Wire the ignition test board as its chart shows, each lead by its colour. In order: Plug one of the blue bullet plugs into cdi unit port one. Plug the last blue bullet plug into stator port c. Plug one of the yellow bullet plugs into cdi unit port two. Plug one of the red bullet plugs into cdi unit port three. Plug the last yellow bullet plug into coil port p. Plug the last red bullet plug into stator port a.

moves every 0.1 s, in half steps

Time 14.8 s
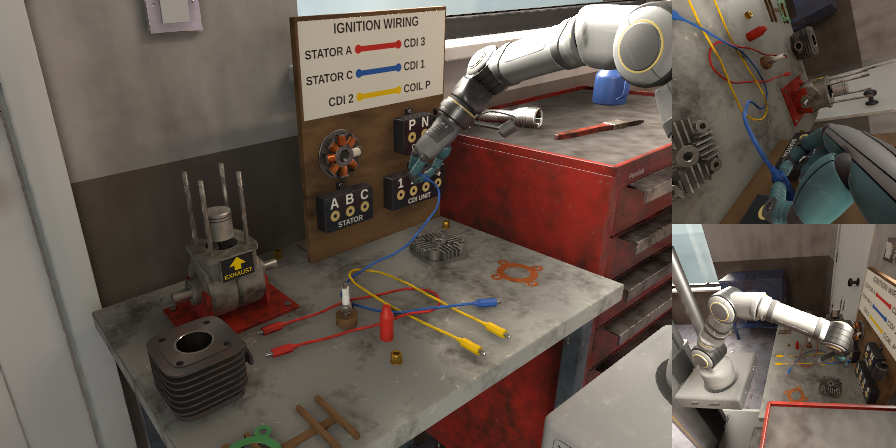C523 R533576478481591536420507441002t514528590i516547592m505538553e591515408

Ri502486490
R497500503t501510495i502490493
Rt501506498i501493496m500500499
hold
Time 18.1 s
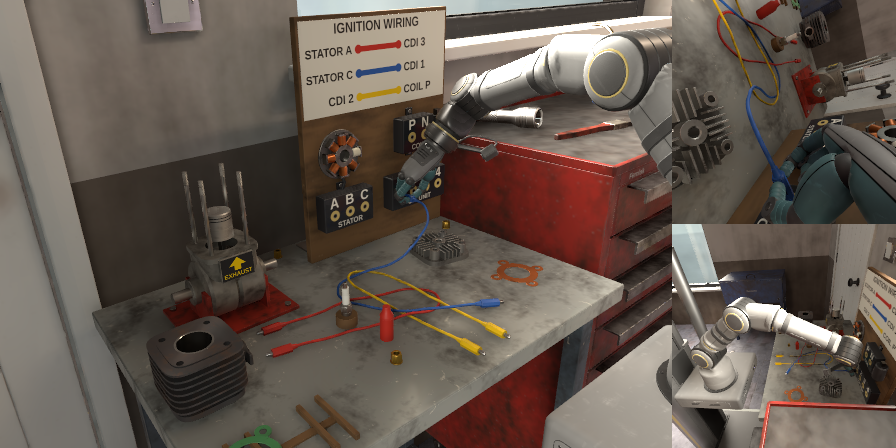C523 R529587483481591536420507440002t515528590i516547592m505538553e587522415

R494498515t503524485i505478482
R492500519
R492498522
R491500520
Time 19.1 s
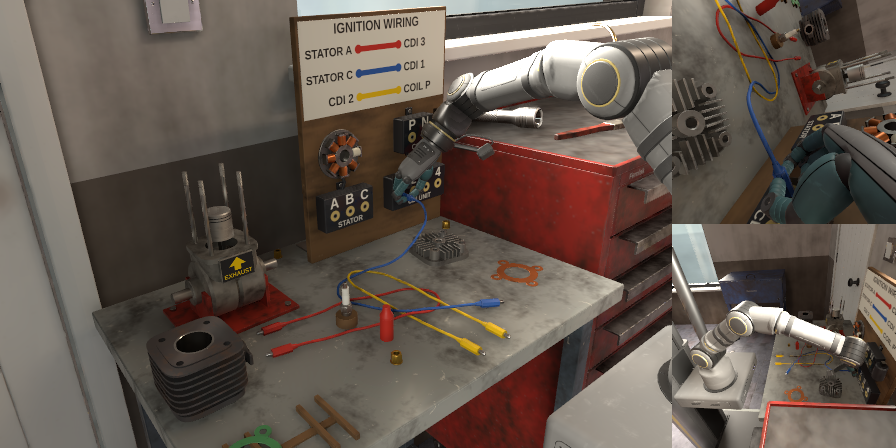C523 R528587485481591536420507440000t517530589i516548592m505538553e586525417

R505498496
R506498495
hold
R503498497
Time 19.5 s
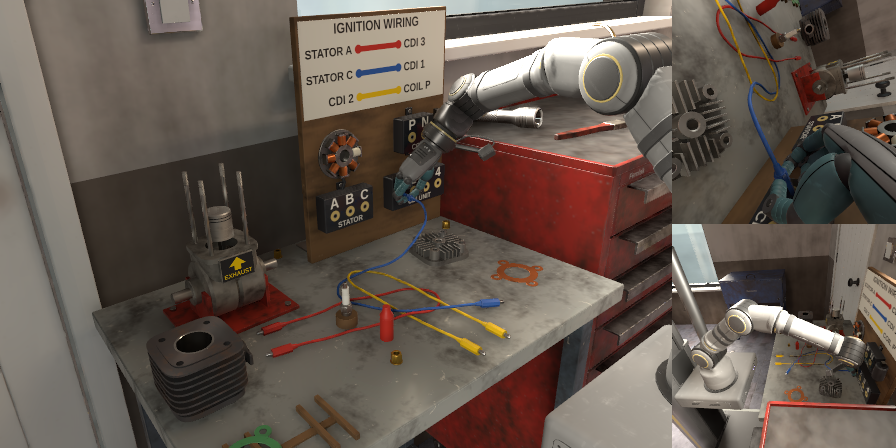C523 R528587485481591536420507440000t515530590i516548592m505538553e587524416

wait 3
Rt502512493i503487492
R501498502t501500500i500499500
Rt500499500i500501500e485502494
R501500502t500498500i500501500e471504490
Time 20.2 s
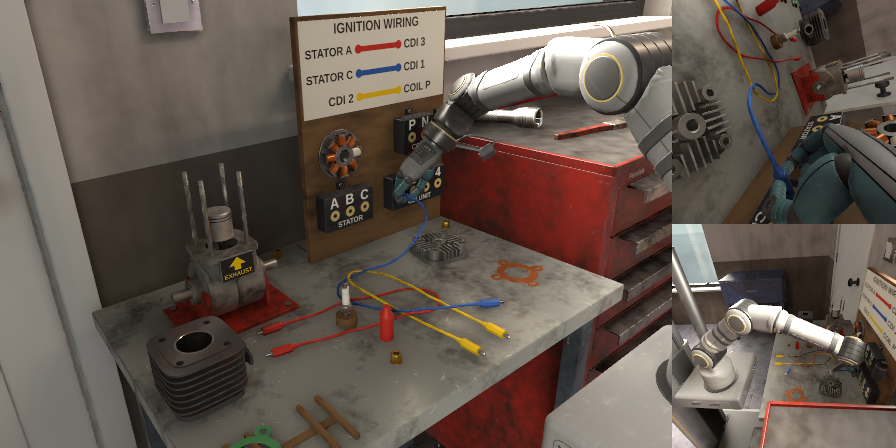C523 R528587485481591536420507440002t515529590i515549593m505538553e586524415

Rt500498500i500501499e458506483
Rt500497500i500502499e454508481
Rt500496500i500503499e451512481
Rt500498500e451516481
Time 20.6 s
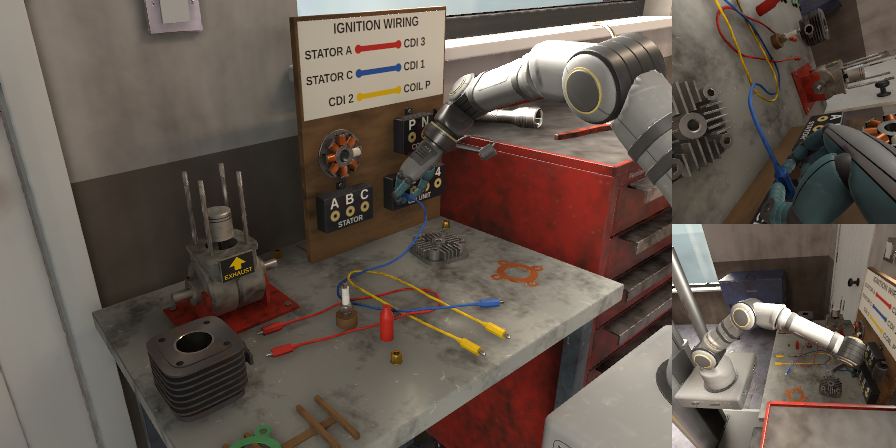C523 R529587485481591536420507441005t515527590i515552592m505538553e579525413

Rt500500499i500501500e449520482
Rt500501500i500501500m500499504e451524484
Rm500500505e449528485
Rt500498501i500502500m500500505e456528487
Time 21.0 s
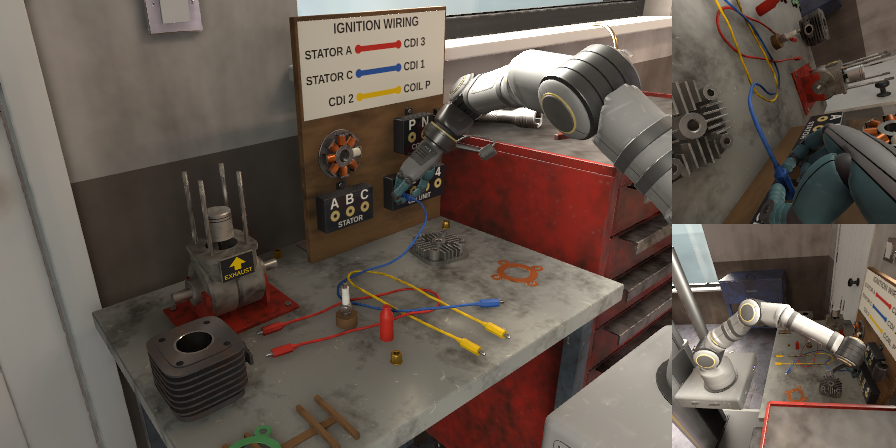C523 R529587485481591536420507440007t515526590i515554592m506537556e572528410

R500498500m500500505
R502494499m500499504
R503488497m500499504
R506480492
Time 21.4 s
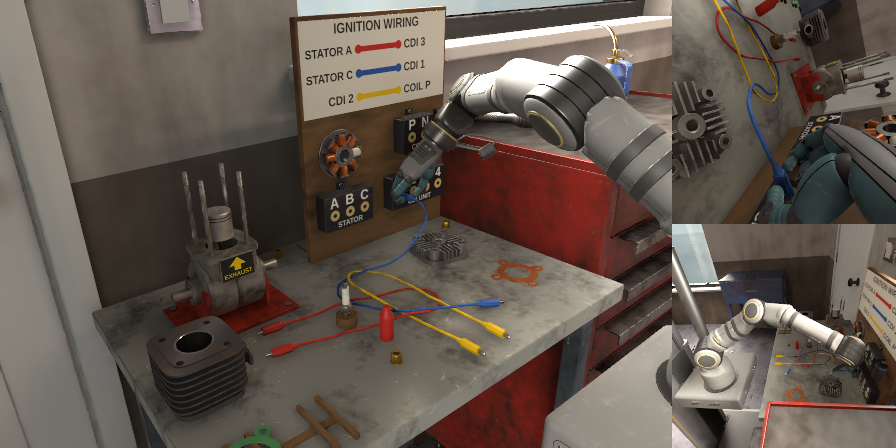C523 R528587485481591536420507440009t515524590i515555592m505537560e568530409

R512468483
R521454465503508503500
R530440439509526508500
R534438415517546517500
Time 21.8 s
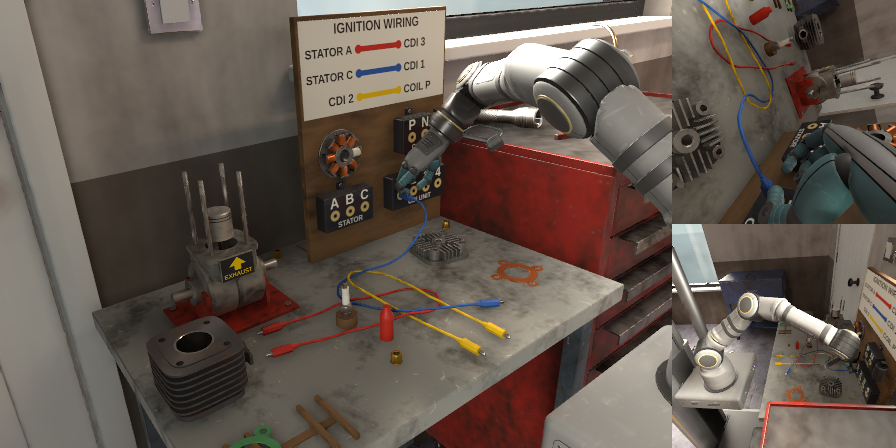C523 R531580480481590539418507444009t515524590i515555592m505536562e569524402

R530450401520566525500
R524472396520578530500e664384353
R515498401512582531500e720412412
R504514407508580532500e740452472
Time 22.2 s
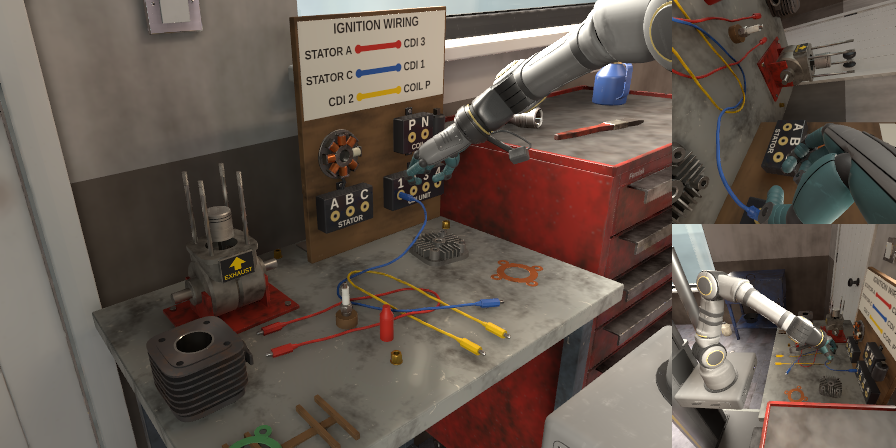C523 R535573465486582555402497480009t515524590i515555592m505536562e590505379

R499518410504582530500
R499516410501588530500e660514535
R508516411494596528500e587514527
R517518416490600523500e520504509
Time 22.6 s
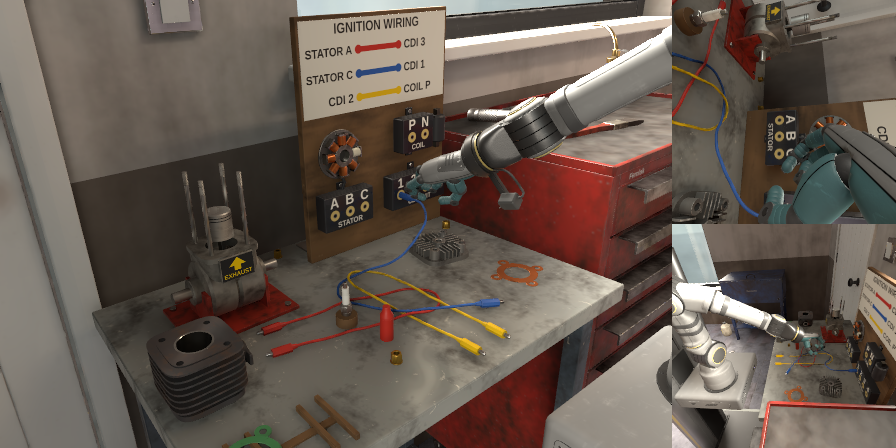C523 R535576453498581559403483519009t515524590i515555592m505536562e619504382

R529522422484604515500e472494491
R540530426479604506500e444488481
R547538428475604497500
R553544429470602488500
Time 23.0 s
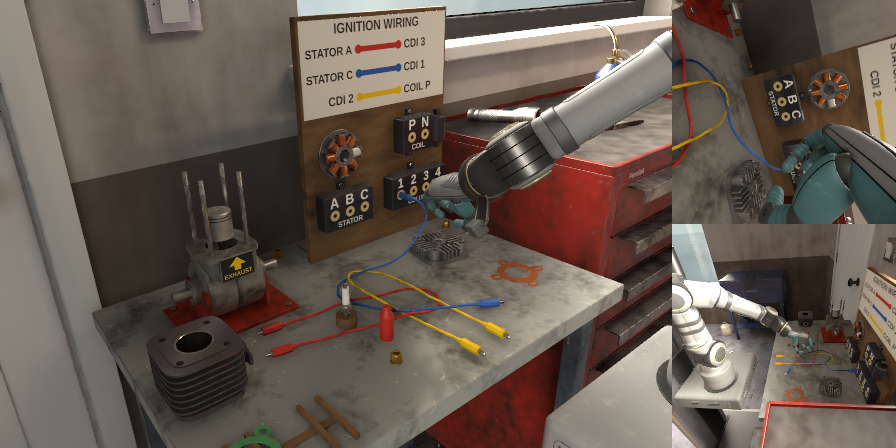C523 R541580438523587544435481574009t515524590i515555592m505536562e613503380

R555558432471596483500
R557574433474586480500
R547582447480564482500
R533576465490540488500
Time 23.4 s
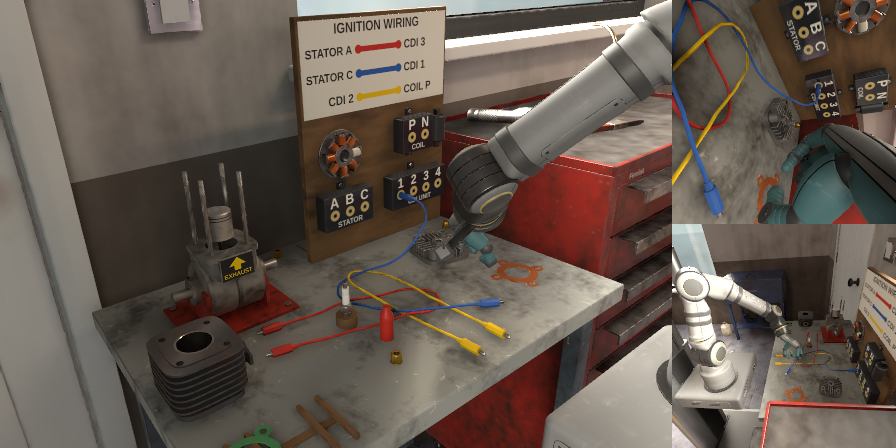C523 R550591426546588514476497597009t515524590i515555592m505536562e597503373

R519558482495518494500
hold
R503514500
hold
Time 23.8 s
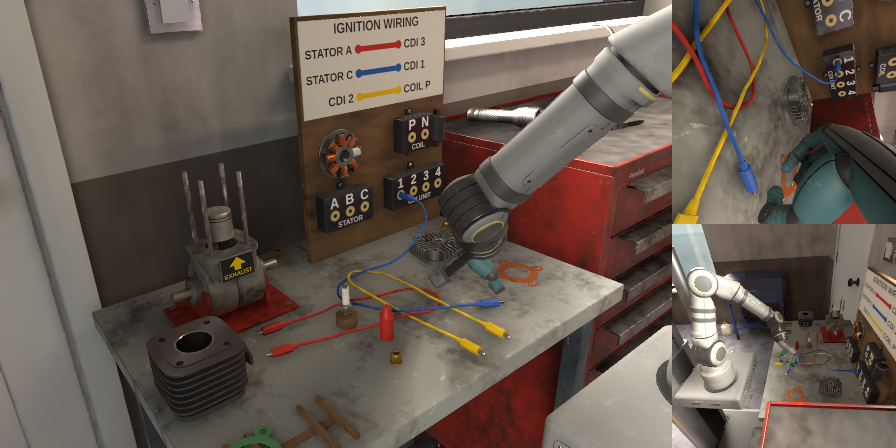C523 R553598423549587508484500599009t515524590i515555592m505536562e589504369

hold
hold
R500510503498500504500
R500522503498498507500
R500536503496498511500
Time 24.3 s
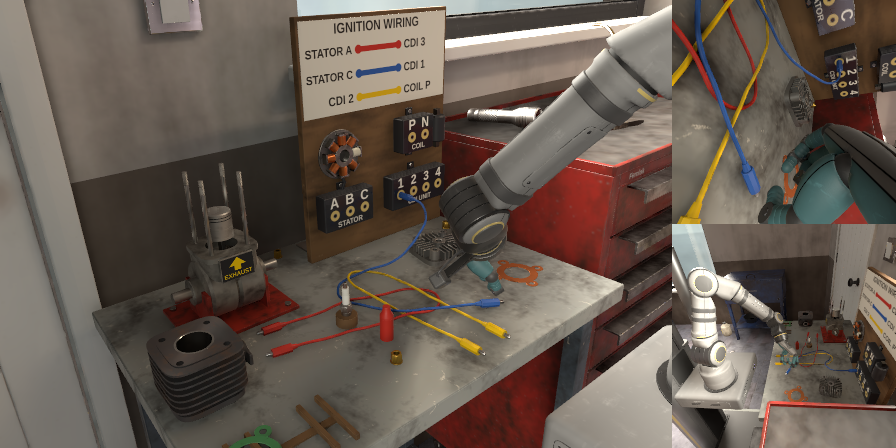C523 R553599424548587508484500599009t515524590i515555592m505536562e589504369

R500546503497496513500
R500546503498498510500
R500542503
R500528503
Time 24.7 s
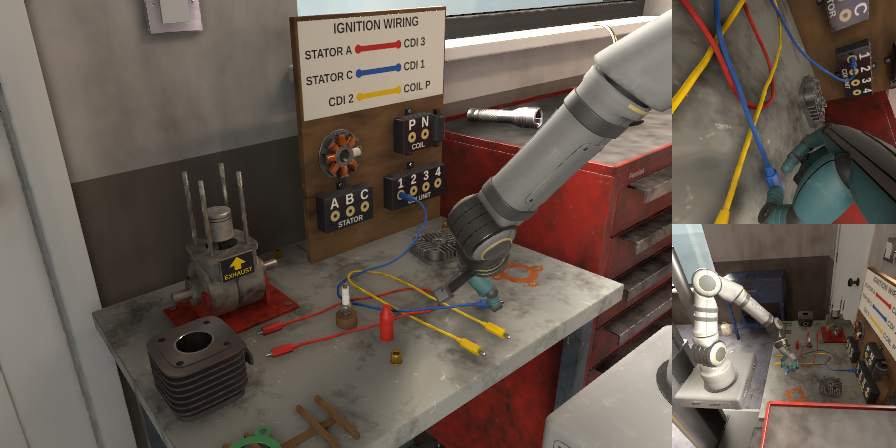C523 R552606424543590507483500598009t515524590i515555592m505536562e585505368

hold
hold
R501502502
Rt500503500i500497500
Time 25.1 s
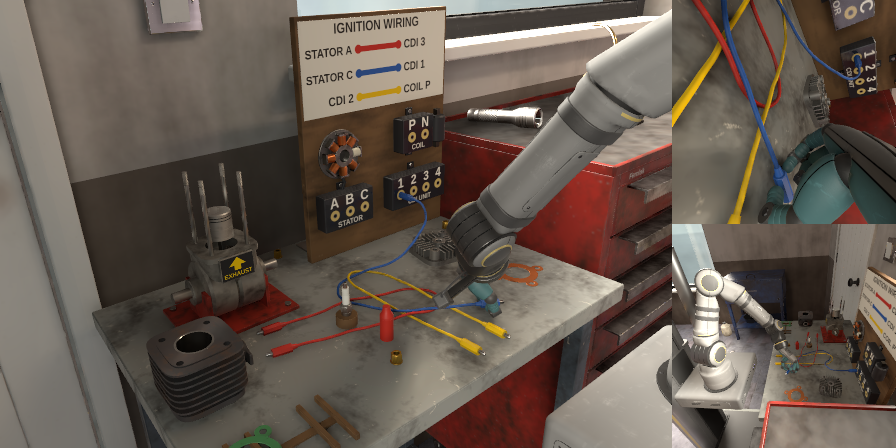C523 R552608424543590507483500598009t515524590i515555591m505536562e583506368

Rt499505500i500495500
Rt500505500
Ri501495500
Ri500496500
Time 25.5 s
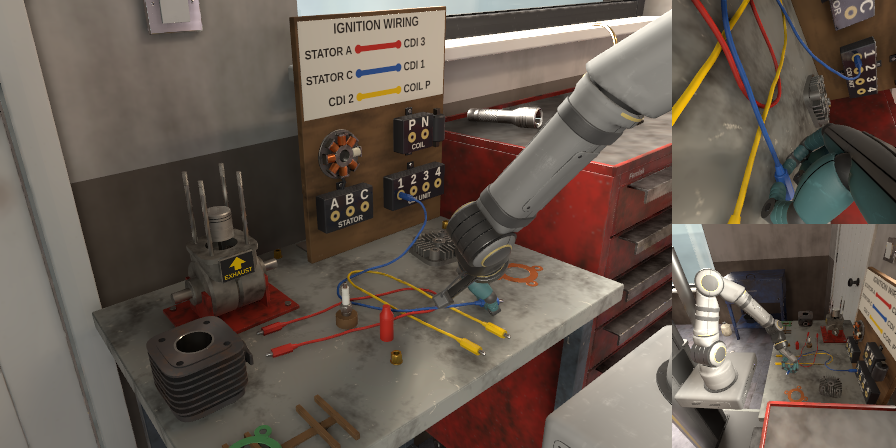C523 R552608424543590507483500598003t515528590i515551591m506536562e583506368

Rt500499499i500498499
Rt501505497i501493497m500500498
Rt501511493i502489493m500500497
Rt502513493i503488493
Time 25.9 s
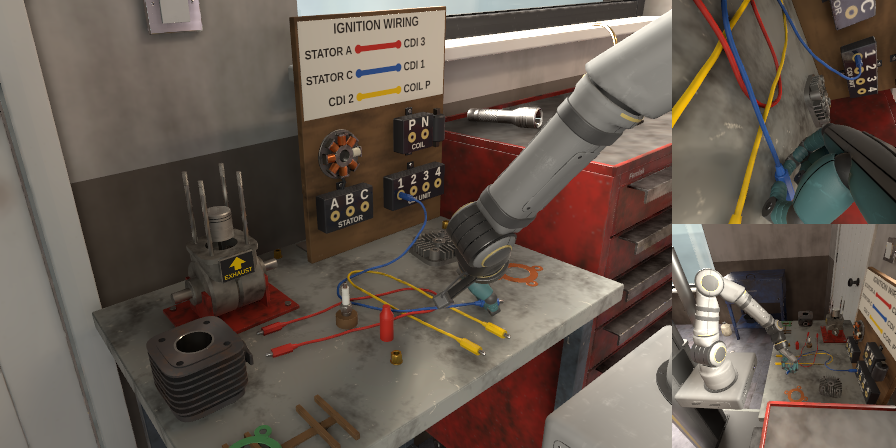C523 R552609424543590507483500598001t515529589i515549590m506536560e583506368

R501492502t501510496i502490496m500500497
R501482502t501505499i501494498m500500497
R501468502
R501458502m500500497
